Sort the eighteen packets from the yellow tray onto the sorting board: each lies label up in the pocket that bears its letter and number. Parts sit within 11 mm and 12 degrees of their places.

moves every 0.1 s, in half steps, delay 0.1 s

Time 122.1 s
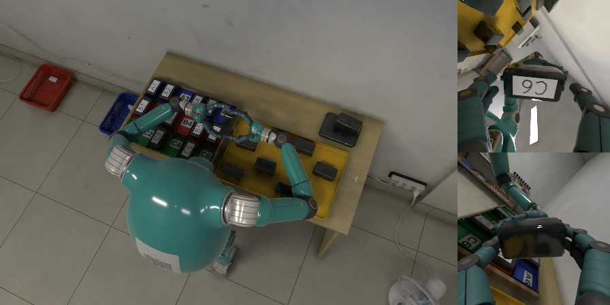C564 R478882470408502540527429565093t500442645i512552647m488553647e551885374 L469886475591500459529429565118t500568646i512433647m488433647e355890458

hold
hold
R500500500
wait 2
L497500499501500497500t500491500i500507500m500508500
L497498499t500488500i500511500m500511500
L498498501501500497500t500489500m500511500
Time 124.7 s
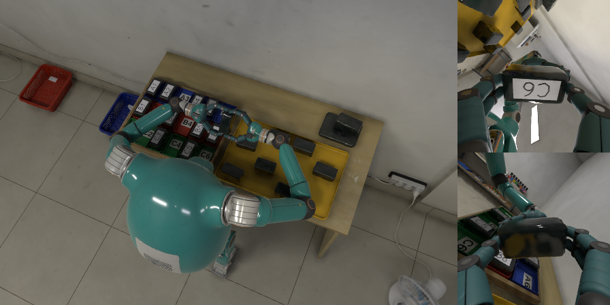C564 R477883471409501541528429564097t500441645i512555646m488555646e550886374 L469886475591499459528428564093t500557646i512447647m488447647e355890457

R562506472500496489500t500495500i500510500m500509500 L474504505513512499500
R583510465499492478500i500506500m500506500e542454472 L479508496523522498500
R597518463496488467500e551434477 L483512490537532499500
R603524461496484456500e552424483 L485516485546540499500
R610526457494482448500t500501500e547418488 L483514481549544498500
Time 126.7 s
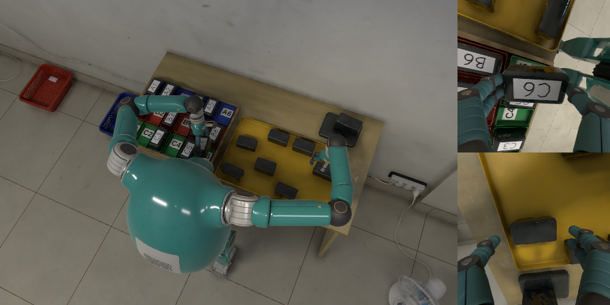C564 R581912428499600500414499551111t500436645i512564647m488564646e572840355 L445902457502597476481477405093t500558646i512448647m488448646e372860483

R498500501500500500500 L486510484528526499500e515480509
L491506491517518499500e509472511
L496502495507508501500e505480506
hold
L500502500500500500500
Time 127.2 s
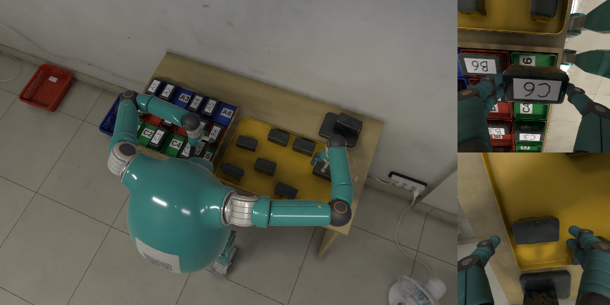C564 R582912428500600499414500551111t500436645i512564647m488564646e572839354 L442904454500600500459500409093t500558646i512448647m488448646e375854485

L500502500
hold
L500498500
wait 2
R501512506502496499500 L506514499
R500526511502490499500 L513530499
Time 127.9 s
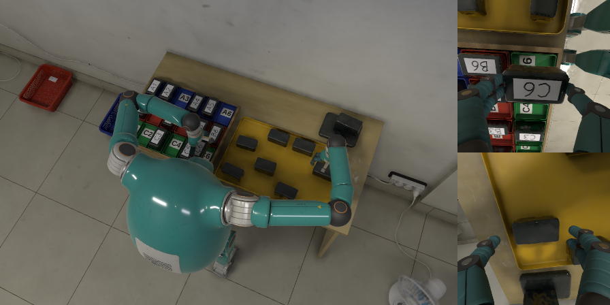C564 R582912428500600499414500551111t500436645i512564647m488564646e572840355 L442904454500600500459500409093t500558646i512448647m488448646e375854485

R500546509500492500500 L515552500498498501500
R500556504500496500500 L509568500
R501548502 L504566498
R501530502 L502548499
R499516498 L500528500
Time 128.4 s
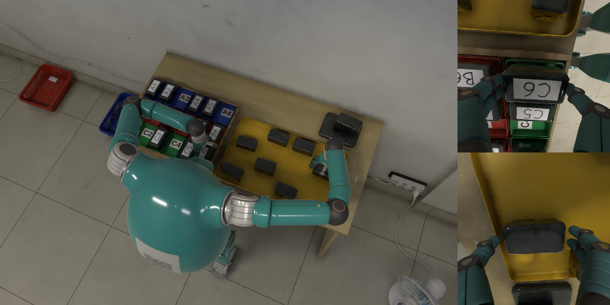C564 R582924430500600500411500546111t500436645i512564647m488564646e571846357 L444919454499600500460499408093t500558646i512448647m488448646e376862483

R499506498 L500512500
L500504500
hold
hold
hold
Lt500485501i500510500m500512500
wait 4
L500502500
hold
hold
R501502502t500508500i500491500m500491500 L500500500t500493500i500505500m500506500
R502502504t500512500i500488500m500488500 Lt500501500i500501500m500501500
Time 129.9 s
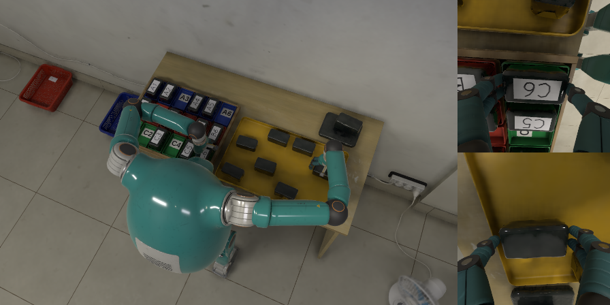C564 R582926429500600500411500546110t500436645i512563647m488564646e571847357 L444923454499600500460499408093t500558646i512448647m488448646e375864482

Ri500488500m500488500 Lt500502500i500499500m500499500
Rt500502500i500499500m500499500 L500496500t500502500i500497500m500497500
R500500500t500502502i500497501m500497501 L500480500t500503500i500496500m500496500
Rt500508502i500493501m500493501 L501462502497498499500t500506500i500491500m500491500
Rt500513502i500489501m500489501 L502450505491492500500t500509500i500487500m500487500
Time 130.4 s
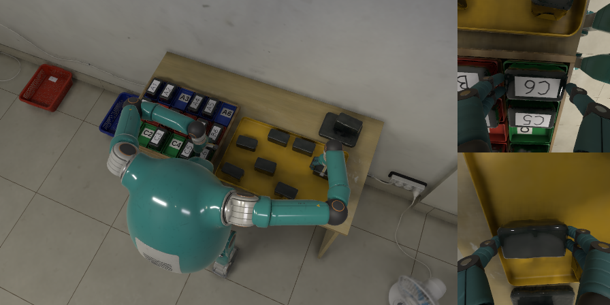C564 R582926430500600500411500546099t500440646i512557647m488557646e571848358 L444920454500600499460499408101t500562646i512445647m488444646e376863482

R500498500 L505448511481482502500t500506500
R500482500t500515501i500487501m500487501 L508460518468472501500
R498458501 L512472523459462501500
R485428507501502506500 L512476527452456501500
R469406514502504514500 L513476529450454500500
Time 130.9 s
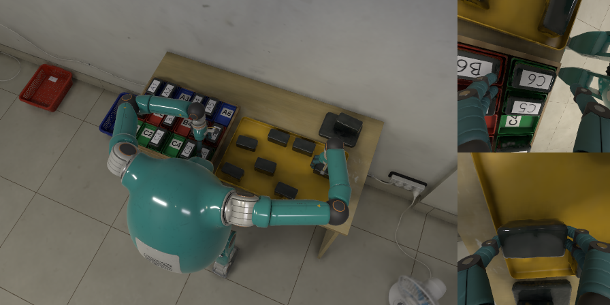C564 R581920430500600500411500546097t500441646i512555647m488555647e571845357 L446909458503596473484474405120t500569645i512433647m488432646e372858483

R443418523502508525500 L513476529448452501500
R418444532501514537500 L513476529449452503500
R399462543501516548500e499514527 L513478529449454503500
R390470547504518553500 L512478527448454501500
R383474548505520555500 L511478526448452501500
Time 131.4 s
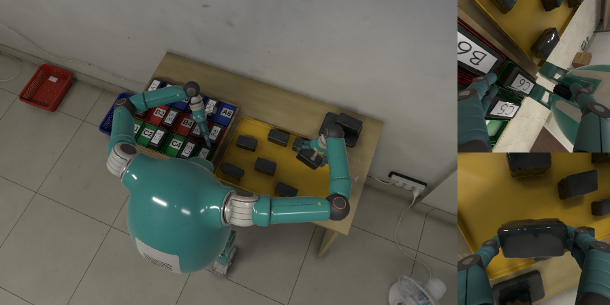C564 R560902439468595504422471555097t500441646i512555647m488555647e572842360 L450902465523573436524432431120t500569645i512433647m488432646e366862481

R381474548504520553500 L511476526448452501500
R382476546504518553500 L511478524450454500500
R381476547503518556500 L511478524449454503500
R381476548505520555500e483554516 L511478524449452503500
R382476546504520553500e479558512 L511478524450452500500
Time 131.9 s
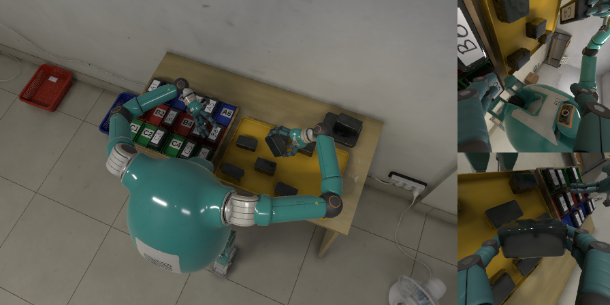C564 R526894452427566516458437566097t500441646i512555647m488555647e569855367 L454895471556538426545411488120t500569645i512433647m488432646e360870476

R381476547504520553500e471568513 L513478520448454501500
R379478547505520555500e463578514 L522478514448454501500
R378478546505520555500e452584515 L540480506450454500500
R383480543503518551500e444586516 L551480497456460500500
R401480538504516544500e444574516 L550482493466470502500
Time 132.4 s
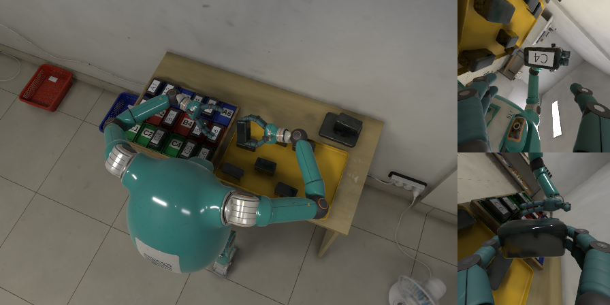C564 R492886465408523533506426567097t500441646i512555647m488555647e560874371 L462888476585507447537421548120t500569645i512433647m488432646e351878467

R422488531502514534500 L541490493477478502500
R449490518503508521500 L524494496488488499500
R474496510503504512500 L509500496496496500500
L502500499
hold
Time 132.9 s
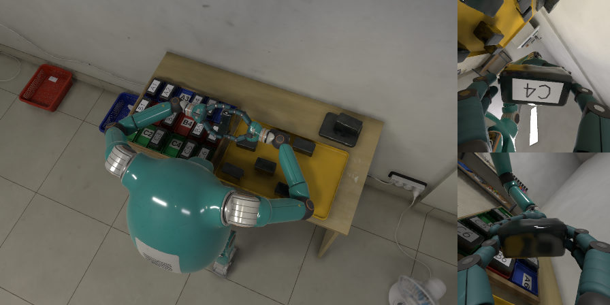C564 R477882471409500541529429564097t500441646i512555647m488555647e548888374 L470886475591500459529429565120t500569645i512433647m488432646e351882463

hold
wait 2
L499498503502500499500t500490500i500508500m500509500
L501498506504502498500t500487500i500512500m500513500
Lt500488500i500511500m500512500
Lt500493500i500511500m500512500
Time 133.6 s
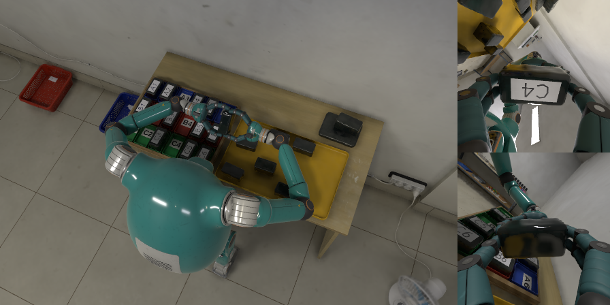C564 R477883471409500541529429564097t500441646i512555647m488555647e548888374 L470886476591501458529428563101t500559646i512441647m488441646e352882464

Lt500502500i500501500m500502500
R497500499 Lt500499502i500504501m500505501
Lt500492502i500507501m500508501
Lt500489502i500509501m500510501
Rt500511501i500491501m500491501 Lt500487501i500512501m500514501
R501500497t500504500i500497500m500497500 Lt500487500i500513500
Rt500499500i500501500m500501500
Rt500498500i500502500m500502500
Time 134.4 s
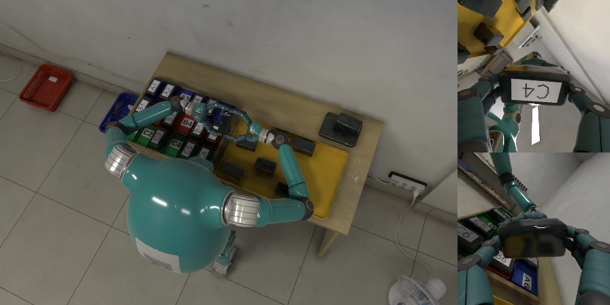C564 R477883471409500541529429564098t500441646i512556647m488556647e548888374 L470886476591500458529428563097t500558646i512444647m488444646e352882464

R504502498t500496500i500503500m500503500 L497500503t500487501
R520502491t500496500i500503500m500503500 L484500507
R538502481498500496500t500496500i500506500m500506500 L470500511504504500500
R554506465499496487500 L465504509513512499500
R566512451498492477500i500503500m500503500e546454462 L465508505523522498500
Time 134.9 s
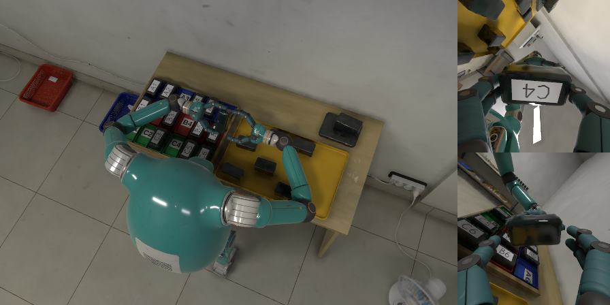C564 R482883468409503541527428565109t500436646i512562647m488562647e550887371 L465886477590502456531426560097t500559646i512445646m488445647e350881464

R568520437495486460500e559430461 L461512500537532499500
R566528427494482448500e560414462 L455514498546540499500
R567534420495480439500e555404462 L450516496549546498500
R569536414493478435500 L449516494552548499500
R571536414492476433500 L451516493552548499500
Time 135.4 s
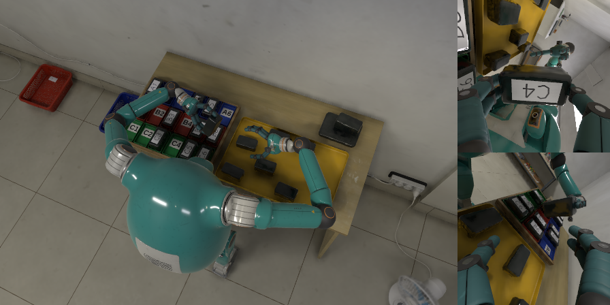C564 R501892448415545527484429568112t500435646i512564647m488564647e564868360 L452890476570523432544411515097t500559646i512445646m488445647e353874470

R570538412492476433500 L451516493552548499500
R568538413492478433500 L449518494552546499500
R567538413492478433500 L448516492552546499500
R567538413493476435500 L450516492552548499500
R567538413493476435500 L449516490552548499500
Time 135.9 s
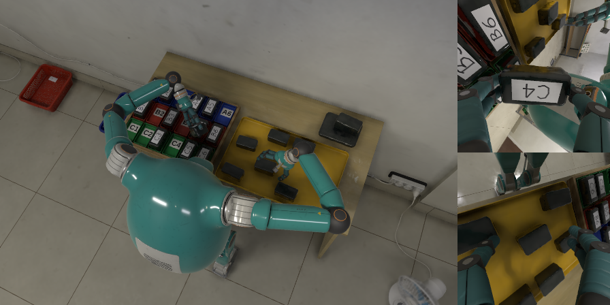C564 R522904424455589508433461563112t500435646i512564647m488564647e571844349 L437896474537559428535419452097t500559646i512445646m488445647e354864476

R558536424494480442500 L449516490552546499500
R548530437496484451500 L449516490551546497500
R533520457496490467500 L447516489549548498500
R519512474497494479500 L446518487550548500500
R509504490 L449518488552546499500
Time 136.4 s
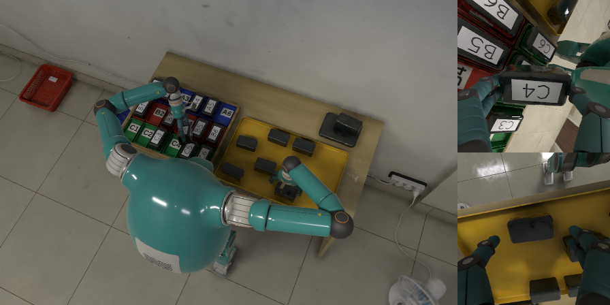C564 R536912406498600500415498552112t500435646i512564647m488564647e571833342 L422901472509589455501454411097t500559646i512445646m488445647e347856477

L449518488551546497500
L451516489546542499500
L458514490539536500500
L470510492528526499500
L482506495515516500500
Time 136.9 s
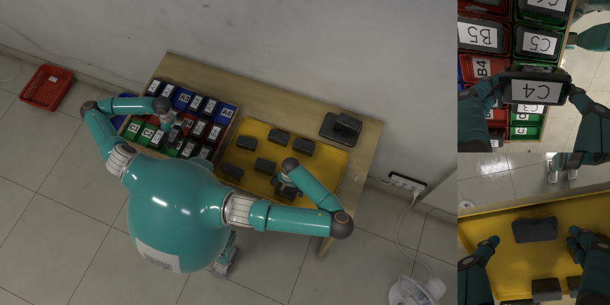C564 R536912406500600500414500551112t500435646i512564647m488564647e571832342 L410905470500600495464495407097t500559646i512445646m488445647e336850472

L493502499506508499500
L498500501
L500500500
hold
hold
R499512503500494500500 L496514500
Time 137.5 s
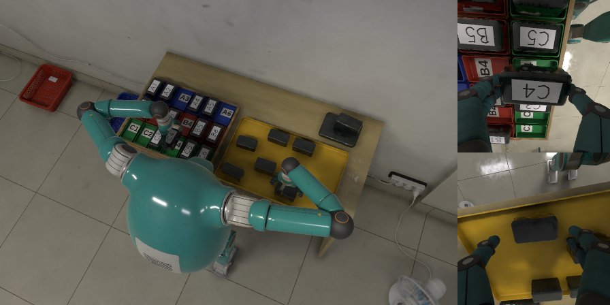C564 R536912406500600500414500551112t500435646i512564647m488564647e571832342 L408906470500600500459500409097t500559646i512445646m488445647e333848470

R501528506500490500500 L492530501501498502500
R500546504500492500500 L494552501
R499556503 L498568501
R500550500 L500566500
R500532500 L500548500
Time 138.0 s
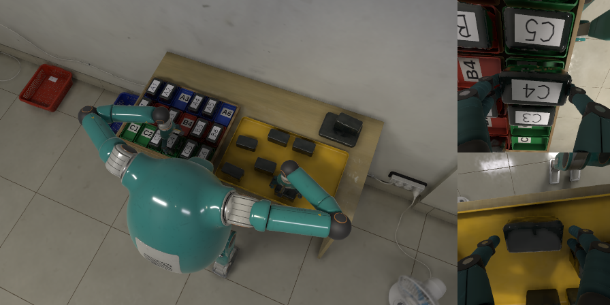C564 R536923407500600500412500547112t500435646i512564647m488564647e571840343 L406919470499600500460499408097t500559646i512445646m488445647e333854468

R500516500 L500528500
L500512500
R500500500
L500502500
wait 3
R501500502t500509500i500492500m500492500 Lt500493501i500506501m500506501
R502500504t500512500i500488500m500488500 L500500500t500501500i500500501m500500501
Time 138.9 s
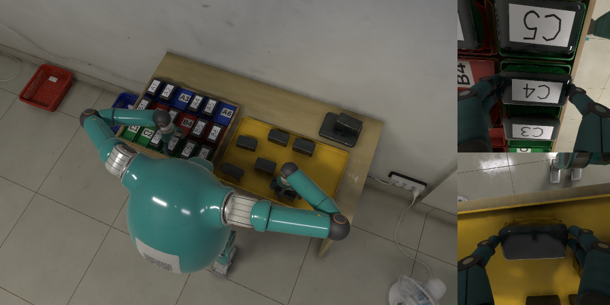C564 R536926407500600500412500547112t500435646i512564647m488564647e570844344 L406924470499600500460500409097t500559646i512445646m488445647e333858467

Ri500488500m500488500 Lt500501500i500498500m500498500
Rt500507500i500489500m500488500 L500496500t500502500i500497500m500497500
Rt500496500i500499500m500499500 L500480500t500503500i500496500m500497500
Rt500502501i500497501m500497501 L500462500497498499500t500507500i500492500m500492500
Rt500510502i500494501m500494501 L508450503491492500500i500491500m500491500
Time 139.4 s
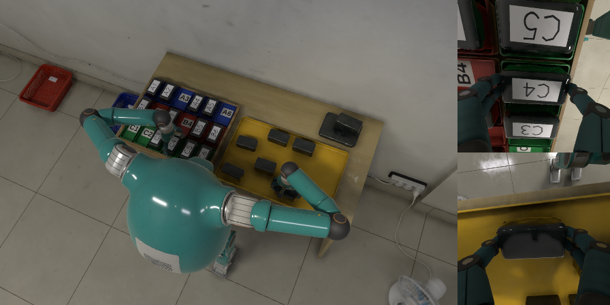C564 R537926407500600500412500547093t500442646i512553647m488553646e570844344 L406922470499600500460500409103t500562646i512442647m488442647e333857467

R500498500t500513502i500493501m500492501 L518448505481484502500
R500482500t500514500i500488500m500488500 L530458508468472501500t500501500
R499460503t500514500 L538472512459462501500
R492428512501502506500 L544476515452456501500
R480406524501506517500 L546474515449454503500
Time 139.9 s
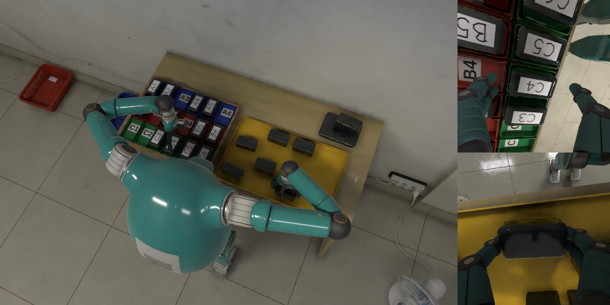C564 R536922407500600500412500547091t500444646i512552647m488552647e571841344 L413911471502597477480478405118t500568646i512433647m488433647e338854472

R460416544501510532500 L548474514449452503500
R445440564502516545500 L548476514448452501500
R430456579504520557500 L548478514448454501500
R422464590505524566500 L547476512450454500500
R420468590505524566500e494570544 L544476511451454502500
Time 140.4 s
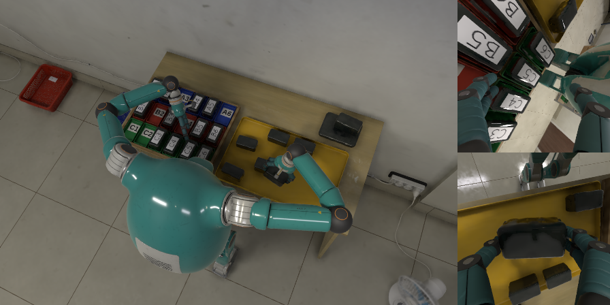C564 R523902421466594504423470556091t500444646i512552647m488552647e572839350 L426903474520576438521435427118t500568646i512433647m488433647e349860476

R418470591505524566500e487576545 L544476511449452503500
R418470591505524566500e478584545 L546478510448452501500
R418470591506524567500e469592542 L545478508448452501500
R417470589506524567500 L543476509448452501500
R416472588505524566500 L545476508448452501500
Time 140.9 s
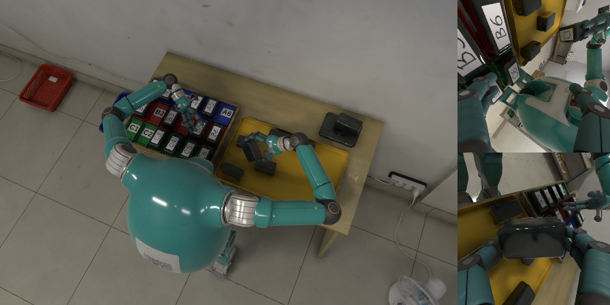C564 R500892447420556520470432567091t500444646i512552647m488552647e567862362 L440896477552542425544412481118t500568646i512433647m488433647e352868474

R419474584504522562500 L544476506448452501500
R428478574503520556500 L545478504450454500500
R445482558503516542500 L551478501452456501500
R462488539504512529500 L557478496455458502500
R480494518502508514500 L564482487465468500500
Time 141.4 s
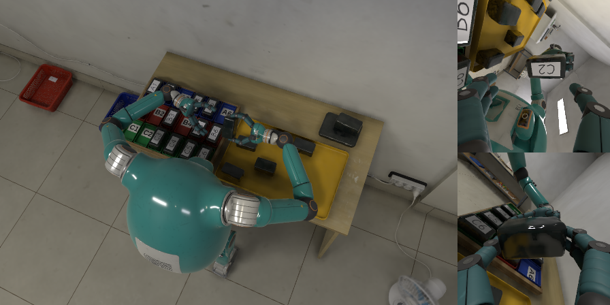C564 R479884469408507538521428566091t500444646i512552647m488552647e550886373 L454889479582510444539419543118t500568646i512433647m488433647e348877466

R494500505 L567488479476478500500
R500500500500500500500 L553494481487488501500
L532498488
L513500494500498500500
hold
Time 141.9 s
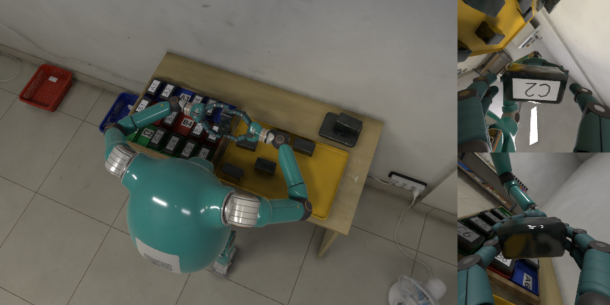C564 R477883471409501541528429565091t500444646i512552647m488552647e547890374 L469886475591501459530430564118t500568646i512433647m488433647e351882463

hold
L500500500
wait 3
L502500499501500497500t500491500i500508500m500508500
L504498498500500496500t500487500i500512500m500511500
Li500511500m500511500
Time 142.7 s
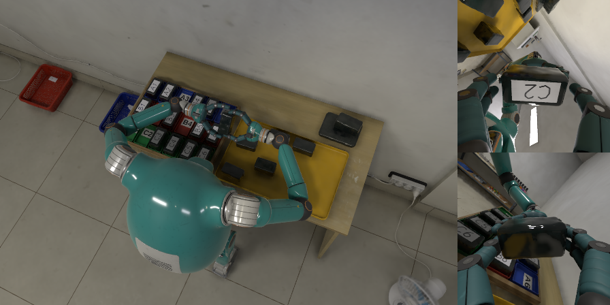C564 R477883471409501541528429565091t500444646i512552647m488552647e547890374 L469886475591500459529429564115t500567646i512434647m488434647e351883463

Lt500493500i500511500m500511500
Lt500496500i500512500m500511500
Lt500505500i500501500m500499500
Lt500501501i500502500m500502500
Lt500493502i500504501m500505501
Lt500489502i500510501m500510501
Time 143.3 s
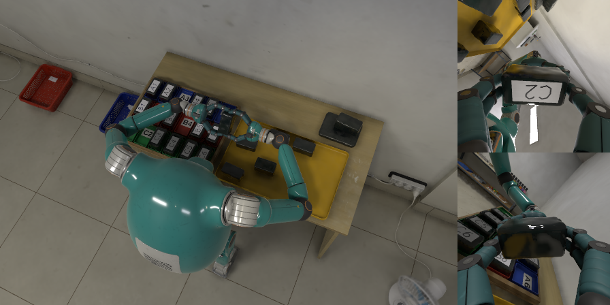C564 R477883471409501541528429564091t500444646i512552647m488552647e547890374 L470886475591499459528429565096t500559646i512446647m488446647e352883462

hold
Rt500510500i500492500m500491500 Lt500487500i500514500m500514500
Rt500503500i500497500m500497500
R502500499t500499500i500501500m500501500
Rt500498500i500502500m500502500
R505500498t500496500i500503500m500503500 L496500502
R520500491t500496500i500504500m500504500e512492488 L482500508502502499500
R538502483501500497500t500493500i500509500m500509500e520486480 L466502513504504498500
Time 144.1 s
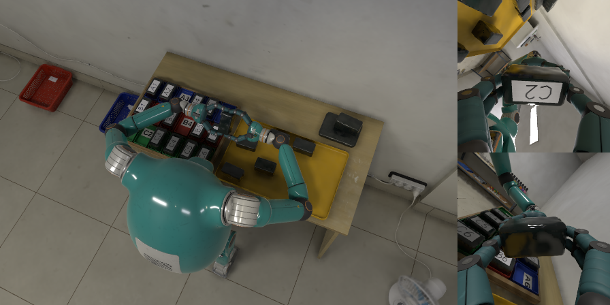C564 R478883471409501541528429565097t500441646i512555647m488555647e547889374 L469886475591499459528429564091t500557646i512448647m488448647e351883462

R561506479500496489500m500507500 L457504512513512499500
R577512481498490477500i500505500m500505500 L450508511524522500500
R586520488498484461500 L438512512537532499500
R593528493499480448500 L427514513545540498500e499458531
R601532495497476440500 L418516512549544498500
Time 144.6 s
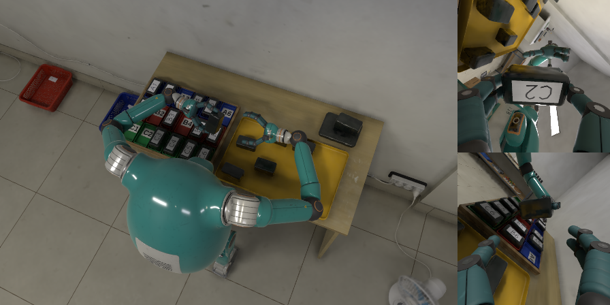C564 R497887466408522533506425566111t500435646i512563647m488563647e556880371 L454888478581509443538417540091t500557646i512449647m488448647e349879465

R605534495497476435500t500501500 L415516511552546499500
R607536494497476434500e529420535 L415516511552548499500
R606536492497474434500 L417516511552548499500
R606536492497474434500 L415516510554548498500
R602538492497476434500 L416516507554548498500
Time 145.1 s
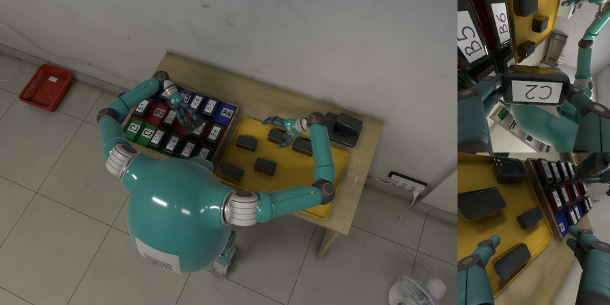C564 R527898464433573512448441562110t500436646i512563647m488563647e565859380 L430893481551542425541411479091t500557646i512449647m488448647e348866472

R602538492499476433500 L416516507555548500500
R600538493497476434500 L416516507552548499500
R592536494497478440500 L416516507552548499500
R578532494499480448500 L416516507552546499500
R555524495499486463500 L415516505552546499500
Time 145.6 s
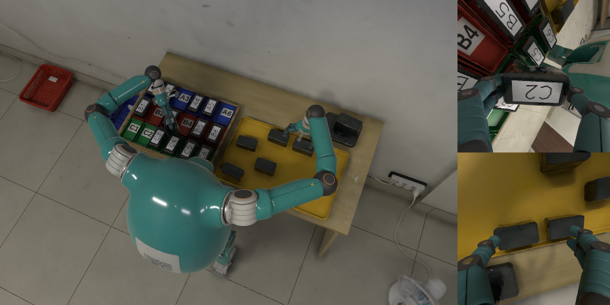C564 R555909462484599501413486547110t500436646i512563647m488563647e566850386 L405898483519577440517437424091t500557646i512449647m488448647e338856472

R534514498498492477500 L414518503552548499500e435444461
R514506498499496487500 L414518503551546497500
R502502499500498496500 L414516503549546498500
L420516503546542499500
L429514503541536499500
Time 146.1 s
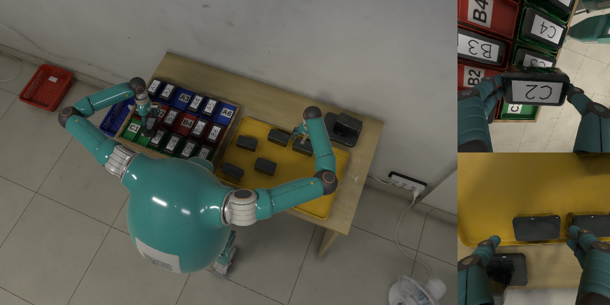C564 R562912461500600500409500541110t500436646i512563647m488563647e566849386 L381903485501598479477480405091t500557646i512449647m488448647e320839459

L448510501532528499500
L468506501519518498500
L486504502508508499500
hold
hold
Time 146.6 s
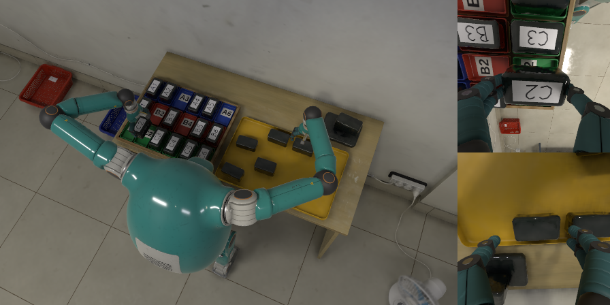C564 R562912461500600500409500541110t500436646i512563647m488563647e566849386 L371905486500600500459500409091t500557646i512449647m488448647e313819448

L500498500
hold
hold
hold
R496512502 L499514498
R495526502 L497530497
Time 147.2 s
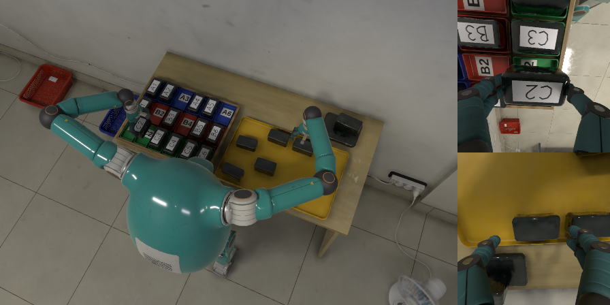C564 R561912461500600500409500541110t500436646i512563647m488563647e566849386 L370905487500600500459500409091t500557646i512449647m488448647e313818448

R494546501500498500500 L497554499
R496558502e495520502 L500568500
R498552501 L500562500
R500532500 L500544500
R500514500 L500524500
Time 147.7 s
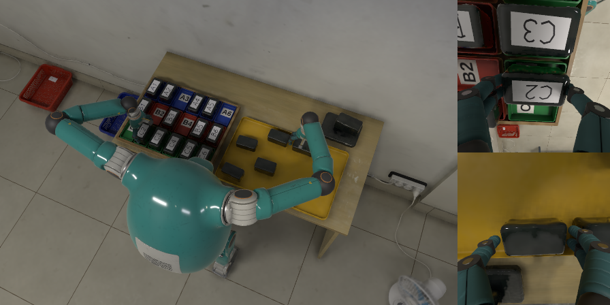C564 R560925462500600500408500540110t500436646i512563647m488563647e564854387 L370921486500600500459500409091t500557646i512449647m488448647e312832449

L500510500
R500500500 L500504500
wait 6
R501498502
hold
hold
